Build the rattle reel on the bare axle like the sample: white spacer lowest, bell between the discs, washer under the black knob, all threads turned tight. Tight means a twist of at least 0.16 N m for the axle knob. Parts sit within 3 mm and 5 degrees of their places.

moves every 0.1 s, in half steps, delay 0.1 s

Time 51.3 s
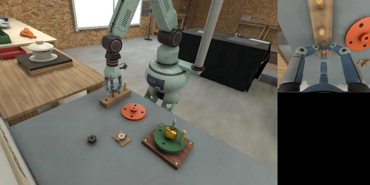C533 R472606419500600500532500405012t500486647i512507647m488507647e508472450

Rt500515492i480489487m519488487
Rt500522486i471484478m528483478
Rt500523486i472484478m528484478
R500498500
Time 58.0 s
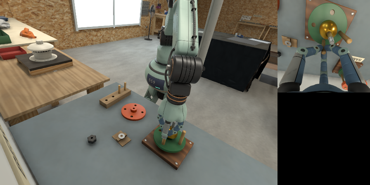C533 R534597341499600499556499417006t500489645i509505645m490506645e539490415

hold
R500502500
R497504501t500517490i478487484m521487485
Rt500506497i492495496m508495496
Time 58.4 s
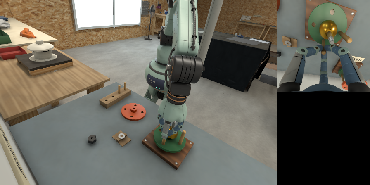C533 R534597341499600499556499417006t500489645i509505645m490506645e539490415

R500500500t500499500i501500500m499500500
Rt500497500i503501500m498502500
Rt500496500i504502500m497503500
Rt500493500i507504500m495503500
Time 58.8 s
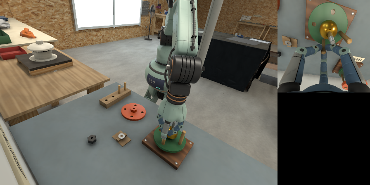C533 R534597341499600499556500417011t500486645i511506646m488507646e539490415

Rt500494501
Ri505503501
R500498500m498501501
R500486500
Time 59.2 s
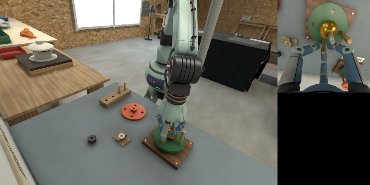C533 R534597341499600499556500417023t500480646i517510646m483510646e539490415

R500470500
R500444500500502500500
R499422502500504500500
R491412516500508500500
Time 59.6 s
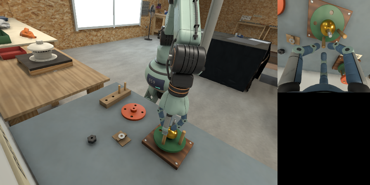C533 R534585341499600499554499416025t500480646i518510646m482510647e539485419

R480414533500510500500
R466432557500510500500
R453452578503510499500
R447472586503510499500
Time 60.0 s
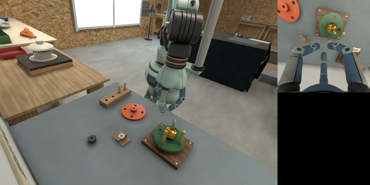C533 R528571350499600498548499413025t500480646i518510646m482510647e538476428

R444484589502510501500
R443494591502510501500
R442498593502512501500
R445502592503512499500
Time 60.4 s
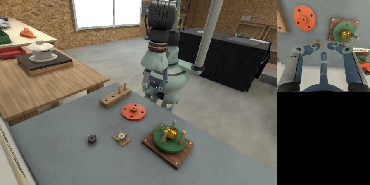C533 R514568373499600499540499409025t500480646i518510646m482510647e534464446

R445508592503512499500
R443512591502512501500
R445516590502510501500
R446520588502510501500
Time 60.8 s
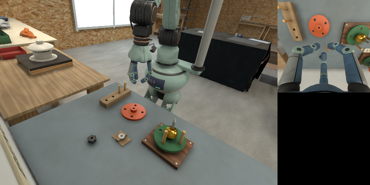C533 R502571393500600499532499405025t500480646i518510646m482510647e532459457

R445524590502512501500
R447528586502512501500
R448532584502510501500
R448540583500510500500
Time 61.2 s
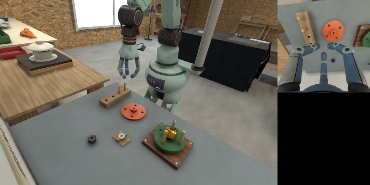C533 R490577412500600500524500403025t500480646i518510646m482510647e529457463

R451548581500510500500
R459556567502510501500
R470560551502508501500
R483550530501506503500
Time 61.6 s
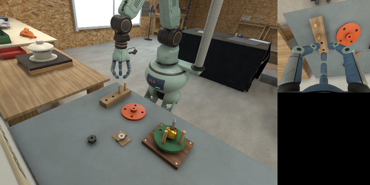C533 R481589427501600500517499402025t500480646i518510646m482510647e522460463

R493534512501506503500
R498518504
hold
hold
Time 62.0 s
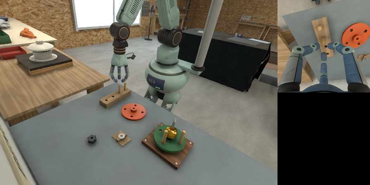C533 R480594429500600500515500401025t500480646i518510646m482510647e519461461

hold
hold
R500512500
R500524500
R500538500
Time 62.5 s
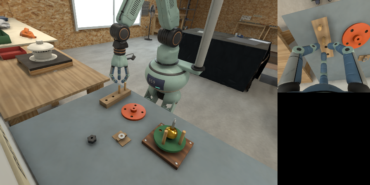C533 R480597429500600500515500401025t500480646i518510646m482510647e517463460

R500546500
R500540500
R500530500t500504500i496498500m504497500
R500516500
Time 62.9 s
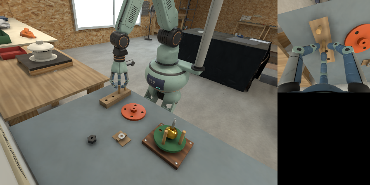C533 R480605429500600500515500401025t500480646i518510646m483510647e513466456

R500508500t500504500i496498500m505497500
Rt500504500i496497500m505497500
Rt500504500i496498500m504498500
Rt500504500i496498500
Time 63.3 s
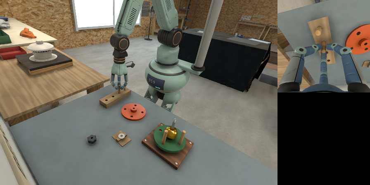C533 R480606429500600500515500401012t500486646i513507647m489506647e511468455

Rt500505498i492496496m508495496
Rt500513493i482489488m519489487
Rt500521486i473484478m528484477
R500498500t500519488i475486481m525486480
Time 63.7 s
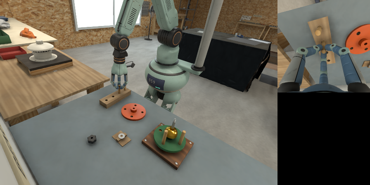C533 R480606429500600500515500401007t500488646i510506646m491505646e511468455

R500486500t500520487i474485479m526485479
R501472498t500521487i473484478m527484478
R501456498500498500500
R504442495500494500500
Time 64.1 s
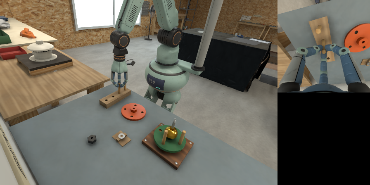C533 R480602429500600500515500401006t500489645i510506645m491505645e513466456

R519432480500486500500
R538430461501480498500
R553442444501476498500
R564460434500474500500
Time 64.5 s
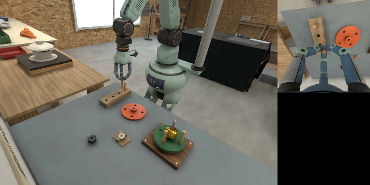C533 R486587423500600500526500404006t500489645i510506645m491505645e524459462

R568472429500474500500
R572480426501472498500
R572488426499470497500
R575492423499470497500
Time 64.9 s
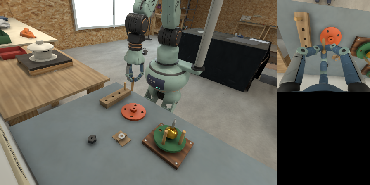C533 R503581405499600500549501413006t500489645i510506645m491505645e532458459

R572498426498470499500
R573500424498468499500
R574504425499470497500
R574506427501470498500
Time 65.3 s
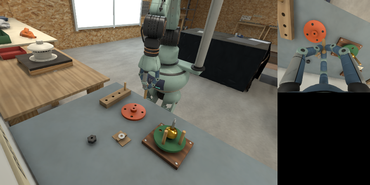C533 R520581388500600500568501426006t500489645i510506645m491505645e535461451

R573508424498470499500
R573510424498470499500i473483478
R574512427499472497500
R571514428499474497500
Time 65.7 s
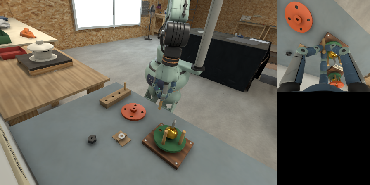C533 R536582372500600501582501443006t500489645i510506645m491505645e540467439

R565516432498474499500
R559518440498476499500
R540516460498482499500
R523512477498486499500
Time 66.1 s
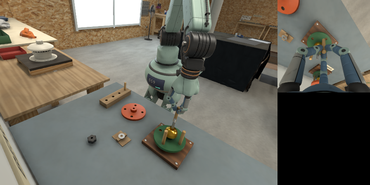C533 R548586360500600500590501457006t500489645i510506645m491505645e544472431

R509508489
hold
R500500500
hold
hold
